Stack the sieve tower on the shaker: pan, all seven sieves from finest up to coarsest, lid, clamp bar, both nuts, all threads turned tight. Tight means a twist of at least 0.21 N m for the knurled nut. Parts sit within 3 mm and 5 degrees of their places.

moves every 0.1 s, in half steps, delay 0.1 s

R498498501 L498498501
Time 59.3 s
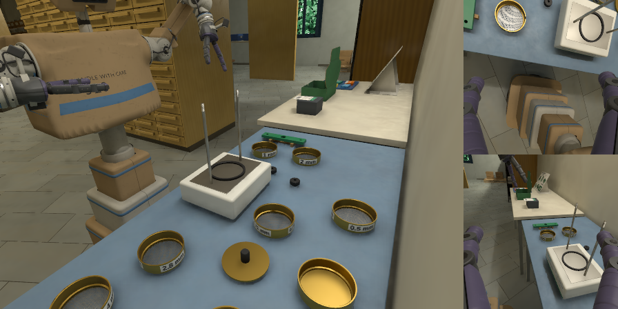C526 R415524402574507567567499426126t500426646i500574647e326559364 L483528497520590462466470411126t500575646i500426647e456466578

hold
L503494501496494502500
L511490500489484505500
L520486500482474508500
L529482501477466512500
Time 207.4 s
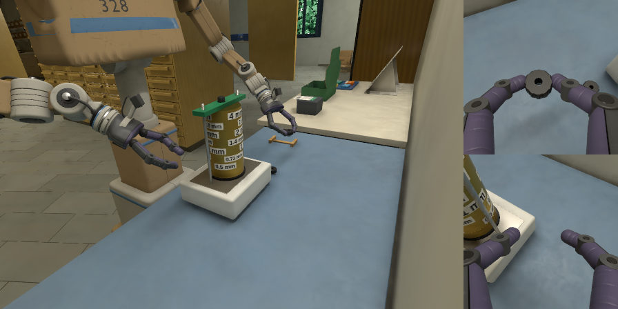C526 R464563377582557498497500400046t500468646i500531647e351515365 L545585461543560432415500447024t500518645i500478646e486520552

L489470485500510500500
L479444472500520500500
L473426462500530500500
L468416455500534500500
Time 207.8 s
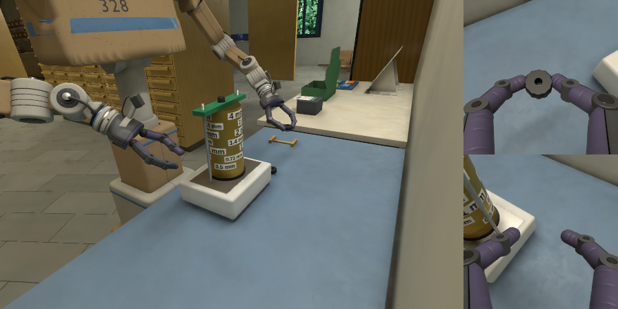C526 R464563377582557498497500400046t500468646i500531647e351515365 L541574456533560427409501459024t500518645i500478646e490516553

L467412453498534501500
L465410452498536501500
L460412452500534500500
L457414451500534500500
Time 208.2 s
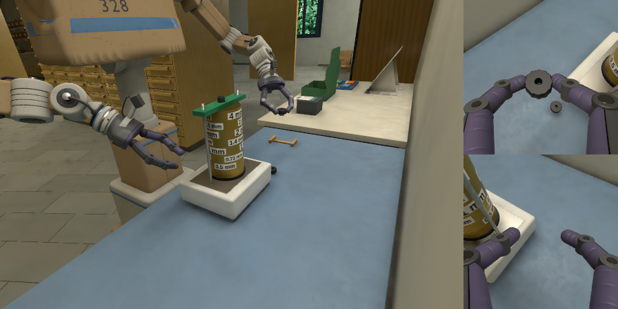C526 R464563376582557498497500400046t500468646i500531647e351515365 L533556445514559421401501483024t500518645i500478646e500511551

L453418450498534501500e549470462
L446420449499532503500
L441426449501530502500
L436434447500528500500t500474487i500541476
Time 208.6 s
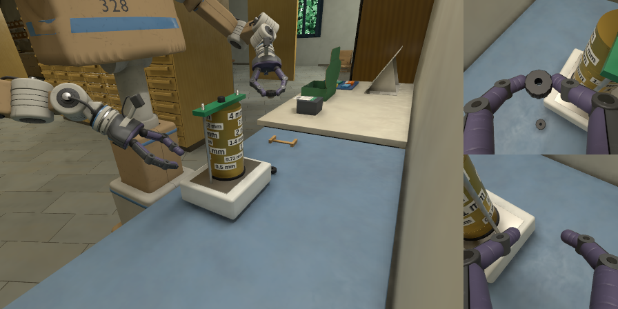C526 R464563376582557498497500400046t500468646i500531647e351514365 L522539434496559420400501506024t500518645i500478646e509505541

L429446445498526501500
L422454444498524501500
L417466446501522502500
L415474447500520500500
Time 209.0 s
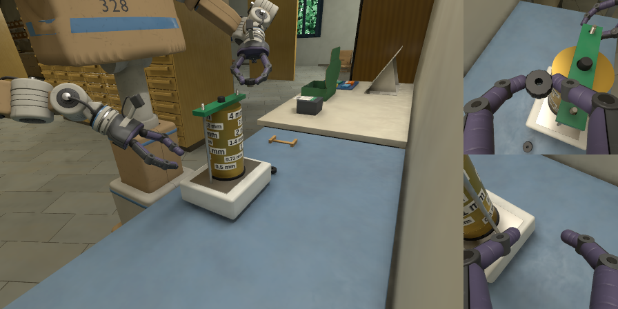C526 R464563376582557498497500400046t500468646i500531647e351514366 L505530421481559421403501524024t500519645i500478645e512504527

L411486449498518501500
L412498457498516501500
L429510471500512500500
L450518484500508500500
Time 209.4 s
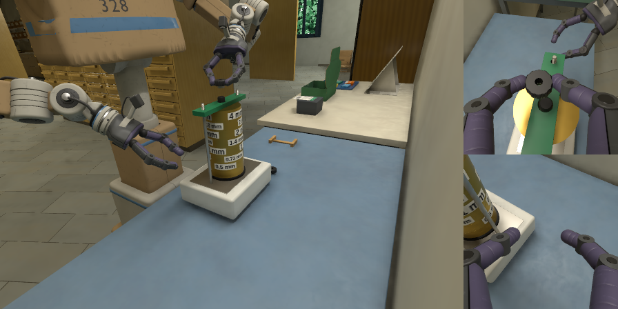C526 R464563376582557498497500400046t500468646i500531647e351514365 L487530411472559424406501535024t500519645i500478645e510507515

L473512492
L491502499
hold
L500498504
L498498501
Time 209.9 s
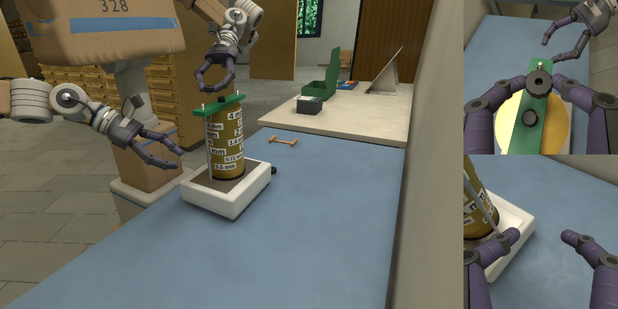C526 R464563376582557498497500400046t500468646i500531647e351514365 L484532410471559424407501536024t500519645i500478645e508508514

L490498482
L483498464
L482498458498500501500
L482500462
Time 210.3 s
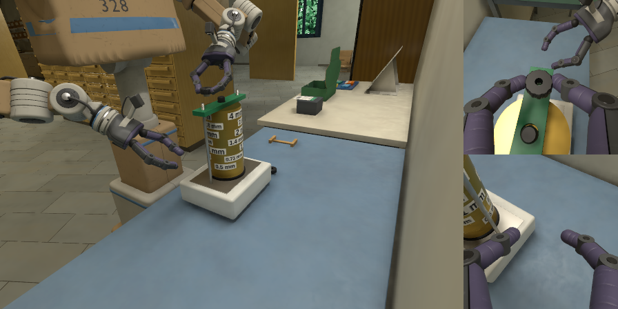C526 R464563376582557498497500400046t500468646i500531647e351514365 L481532403470558424407500537024t500519645i500478645e507509507

L488504477
L495508493500500500500
L498510501
L499508503
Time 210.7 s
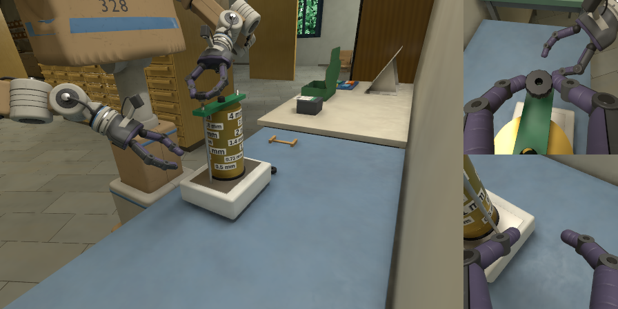C526 R464563376582557498497500400046t500468646i500531647e351514365 L480534400470558424407500537024t500519645i500478645e505509504

L499506503
L499508503
L500510504
L500512504
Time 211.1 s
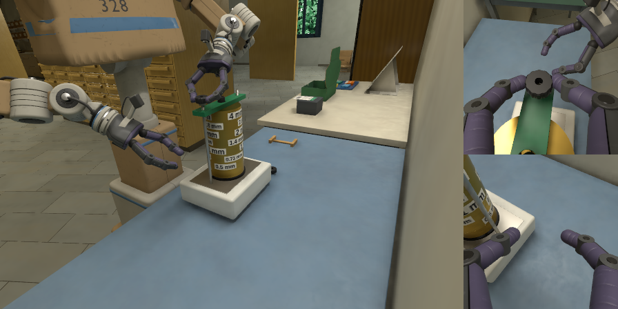C526 R464563376582557498497500400046t500468646i500531647e351514365 L480536400470558424407500537024t500519645i500478645e504510505

hold
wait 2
Lt500479491i500532485
L501498502500502500500t500493498i500512497
Lt500501500i500499500
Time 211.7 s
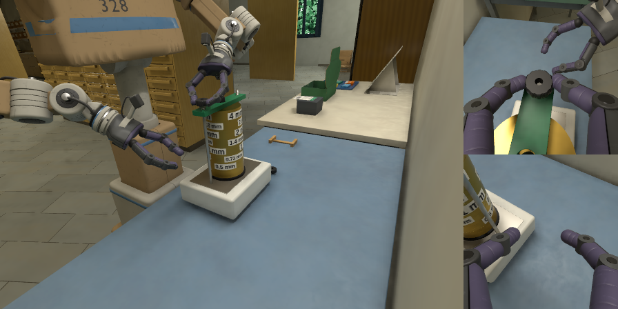C526 R464563376582557498497500400046t500468646i500531647e351514365 L480537400470558424407500537025t500519645i500478645e504511505

L498498501500502500500t500503500i500497500
L498498501500502500500t500504500i500495500
L499496503500502500500t500508500i500493500
L499488503500498500500t500508500
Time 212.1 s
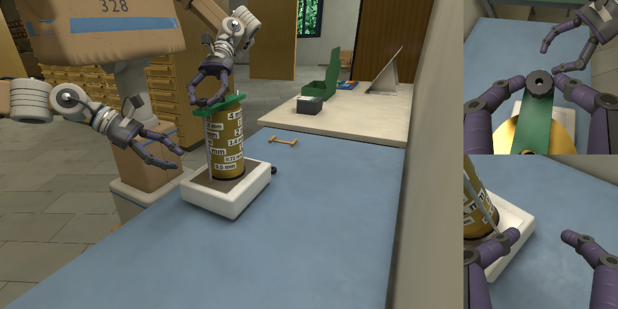C526 R464563376582557498497500400046t500468646i500531647e351514365 L480538400469558425408500539033t500524645i500474646e504510505

L499478503500496500500i500497501
L497466503
L504456505500498500500t500502501i500499501
L527462508500496500500i500499500
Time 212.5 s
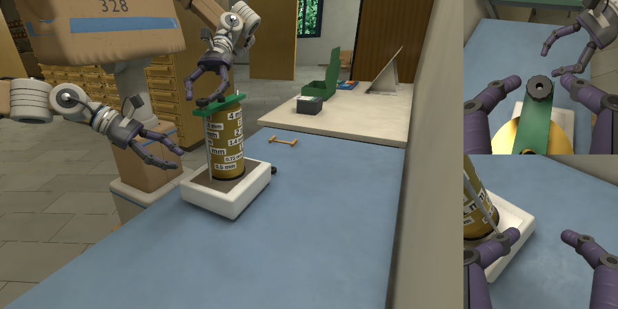C526 R464563376582557498497500400046t500468646i500531647e351514365 L480532400470558424407500537044t500531645i500470647e506508503

L555472512500496500500
L578490519500494500500
L593506524500490500500
L593520526500488500500e518490538
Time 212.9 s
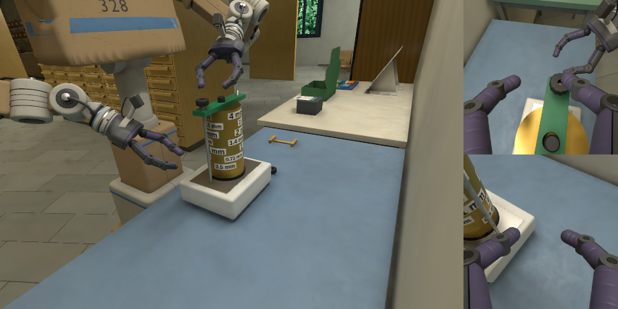C526 R464563376582557498497500400046t500468646i500531647e351514365 L493529402473558423405500533046t500532646i500469647e511504508

L587528526500486500500e513494536
L582540530499484498500
L580550536499482498500
L571556540500478500500
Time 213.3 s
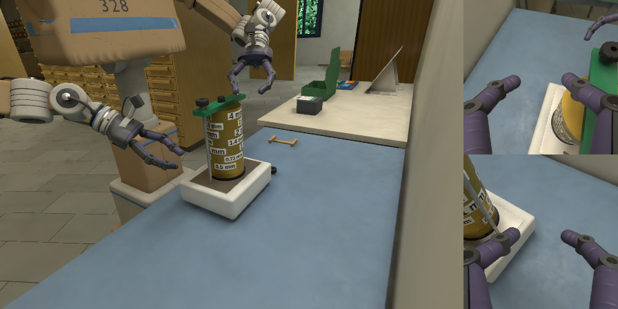C526 R464563376582557498497500400046t500468646i500531647e350514365 L513537408482558421403500522046t500532646i500469647e512505516

L563564545500476500500
L551568548499476498500
L541570552499476498500
L537572556500474500500
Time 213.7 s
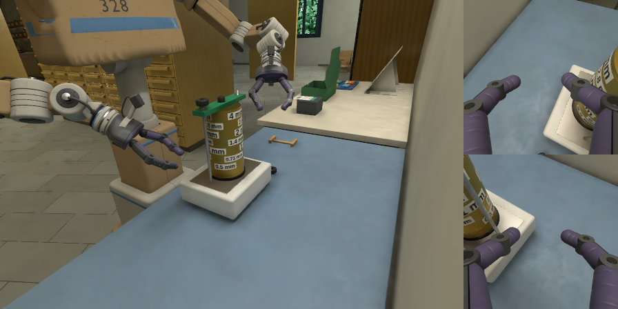C526 R464563376582557498497500400046t500468646i500531647e350514365 L527552418496558419400500505047t500532646i500469647e507511527

L529572559500474500500
L521574561501474497500
L515576561501472497500e461526542
L503580558500472500500
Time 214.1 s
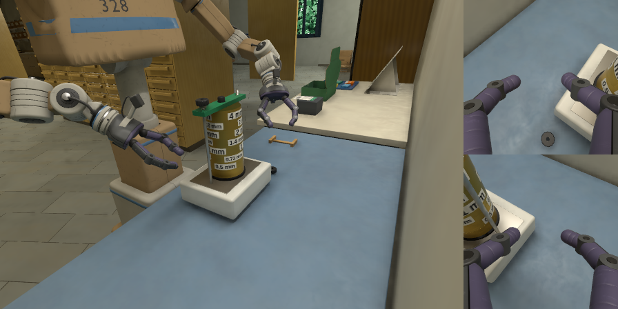C526 R464563376582557498497500400046t500468646i500531647e351515365 L533568431511559420401500486047t500532646i500469647e499517537

L491582551500472500500
L478586540500470500500
L469586528500472500500
L472568516499480498500
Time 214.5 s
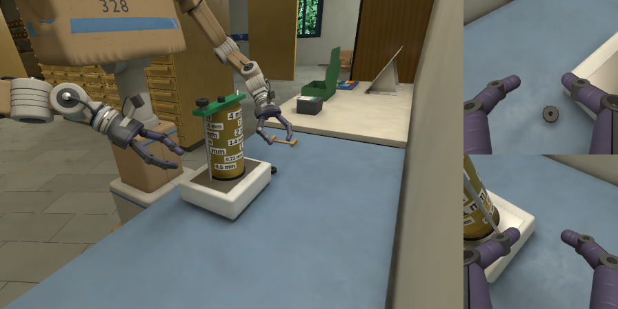C526 R464563377582557498497500400046t500468646i500531647e351515365 L531587441527559424406499466047t500532646i500469647e486524540

L479552507501488497500
L487528501
L494506500500498500500
hold
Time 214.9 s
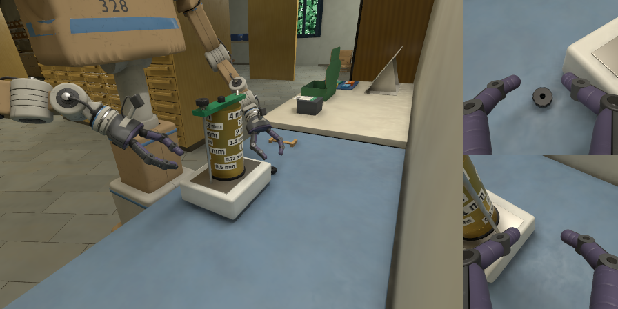C526 R464563376582557498497500400046t500468646i500531647e351515365 L528597442533559427409500459047t500532646i500469647e481527537

hold
hold
hold
L500518500
L500540500
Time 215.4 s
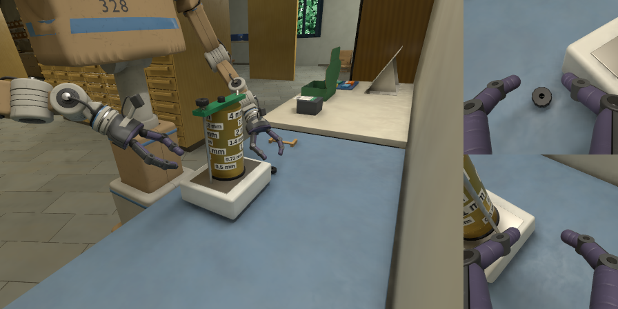C526 R464563376582557498497500400046t500468646i500531647e351515365 L528597442533559427409500459047t500532646i500469647e481527536

L500544500
L498544501
L498540501
L499532503
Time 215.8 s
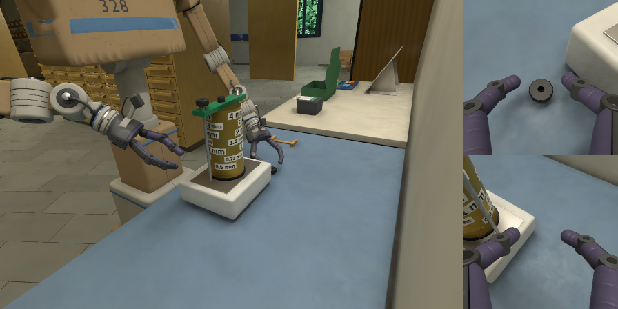C526 R464563376582557498497500400046t500468646i500531647e351515365 L528608442533559426409500459047t500532646i500469647e481528527

L499516503
hold
hold
Lt500494500i500505500
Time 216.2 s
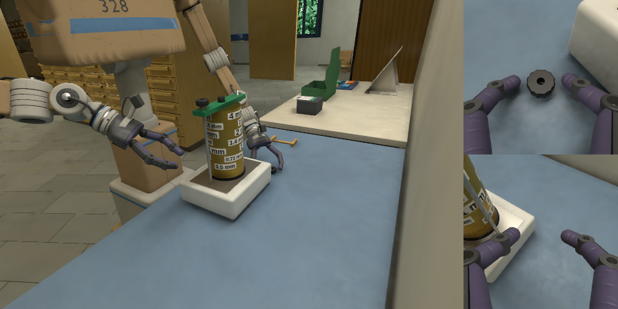C526 R464563376582557498497500400046t500468646i500531647e351515365 L528611442533559427409500459047t500532646i500469647e481528525

hold
Lt500494500i500505500
Lt500494499i500505500
Lt500494500i500505500
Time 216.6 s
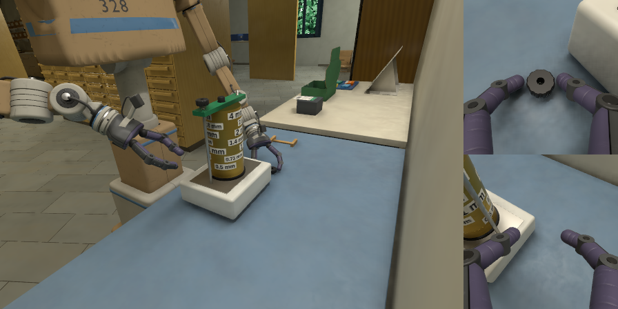C526 R464563376582557498497500400046t500468646i500531647e351515365 L528611442533559427409500459034t500525646i500474646e481528525

Lt500494500i500505500
Lt500495500i500505500
Lt500494498i500509498
Lt500484493i500525490
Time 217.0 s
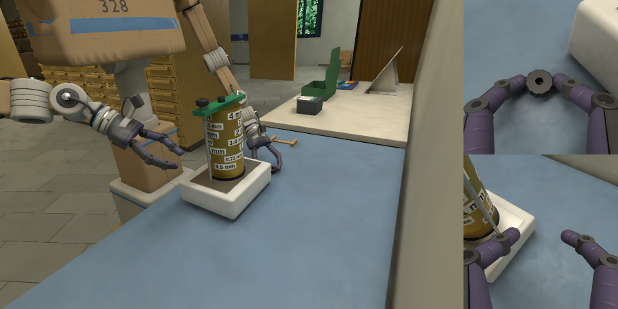C526 R464563376582557498497500400046t500468646i500531647e351515365 L528611442533559427409500459027t500521647i500477647e481528525

Lt500474487i500539479
Lt500472485i500541476
Lt500472485i500542476
Lt500472486i500541477
Lt500473486
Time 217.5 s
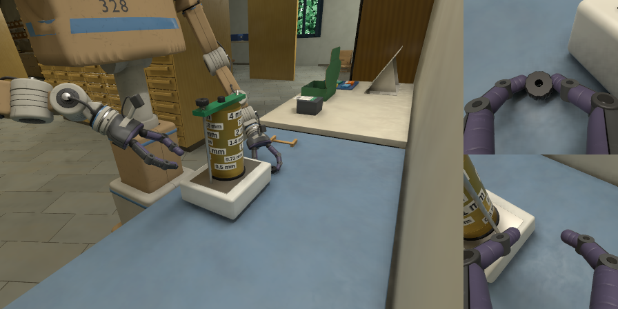C526 R464563376582557498497500400046t500468646i500531647e351515365 L528611442533559427409500459023t500518645i500479646e481528525

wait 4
L499498503
hold
hold
L499488503
L499476503
L499454503e506494541
L501430502e510490554
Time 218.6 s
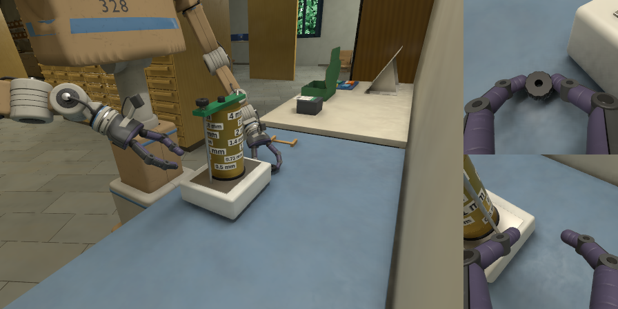C526 R464563376582557498497500400046t500468646i500531647e351515365 L528608442533559427409500459023t500518645i500479646e481528530

L499428503e508490551
L499438503e507490536
L498464501
L500484500
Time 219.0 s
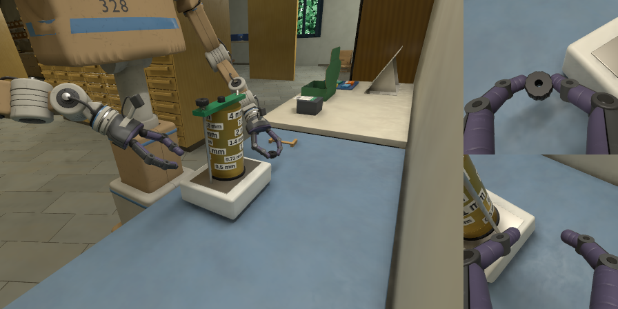C526 R464563376582557498497500400046t500468646i500531647e351514365 L528594442534559427409500458023t500518645i500479646e482526539

hold
hold
L492470506500510500500
L484440509500520500500
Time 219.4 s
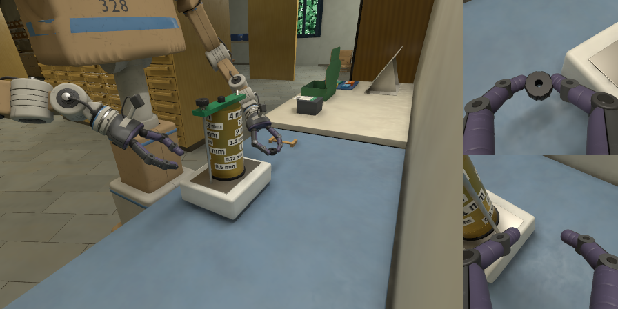C526 R464563376582557498497500400046t500468646i500531647e351515365 L528593442532559426409500460023t500518645i500479646e483525541

L479420511497528499500
L477410512497534499500
L473404509498536501500
L471402508498536501500e556448531
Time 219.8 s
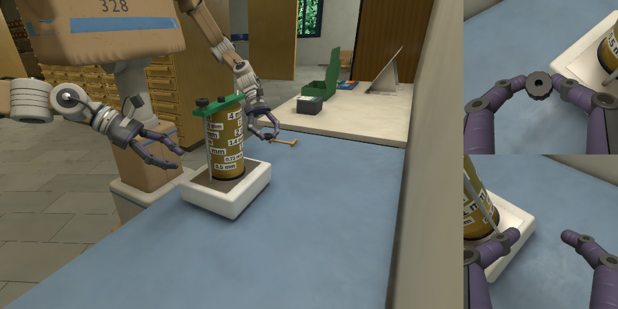C526 R464563377582557498497500400046t500468646i500531647e351514365 L523575445517559421402501480023t500518645i500479646e491517551

L469404504498536501500
L467404503500536500500
L465404500500536500500
L462404498499536503500
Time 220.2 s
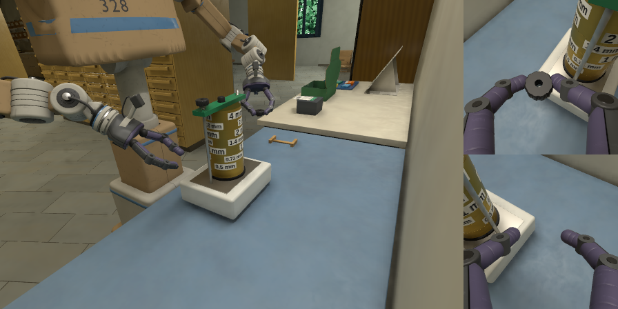C526 R464563376582557498497500400046t500468646i500531647e351515365 L516555445497559419400501505023t500518645i500479646e502507554

L462406497499532503500
L461412495498528501500
L465434493500524500500
L471452493501518502500
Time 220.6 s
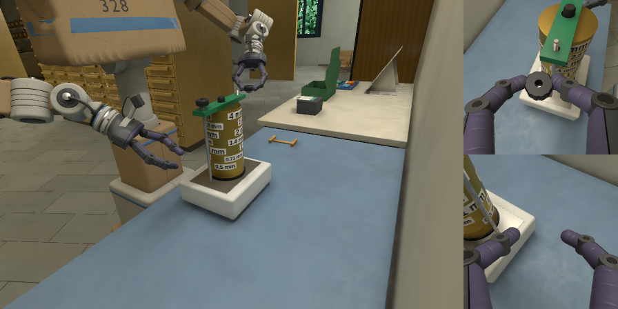C526 R464563376582557498497500400046t500468646i500531647e351515365 L508537444479558421404501527023t500518645i500479646e509500551

L482472494
hold
hold
L499496503500502500500
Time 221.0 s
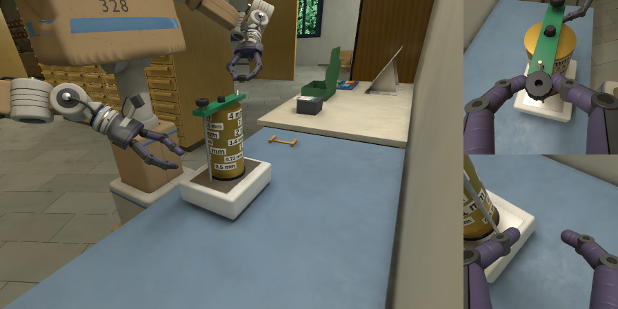C526 R464563376582557498497500400046t500468646i500531647e351515365 L505532443474558423405500532023t500518645i500479646e511499550

hold
L498498501
hold
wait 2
L497498499
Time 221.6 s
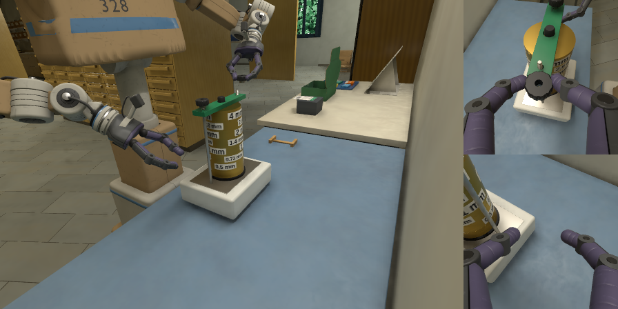C526 R464563376582557498497500400046t500468646i500531647e351515365 L505532443473558423406500533023t500518645i500479646e511499549

hold
hold
hold
L490496481
L481496460
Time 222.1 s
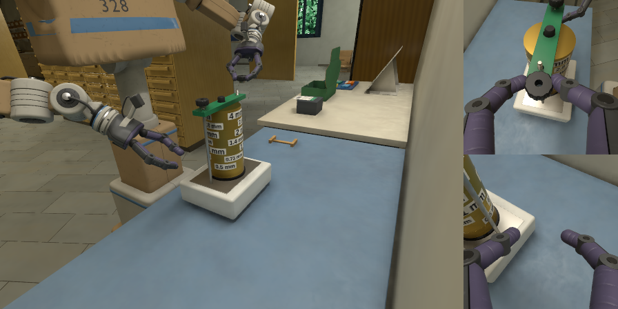C526 R464563377582557498497500400046t500468646i500531647e351515365 L505532443474558423406500533023t500518645i500479646e511499547

L481498454
L482498458
L486502473
L493508490
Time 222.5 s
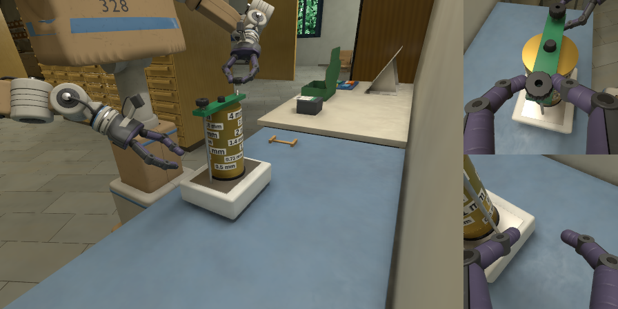C526 R464563376582557498497500400046t500468646i500531647e351515365 L501532433473558423406500533023t500518645i500479646e512502539

L497510497
L498508501
L499506503
L499508503
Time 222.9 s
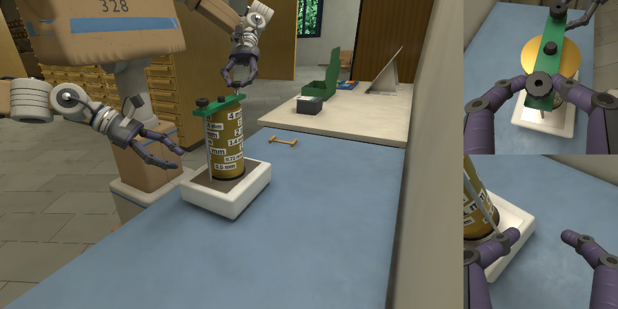C526 R464563377582557498497500400046t500468646i500531647e351515365 L500535432473558423406500533023t500518645i500479646e511504538

L498510501
L498512501
hold
L499500503
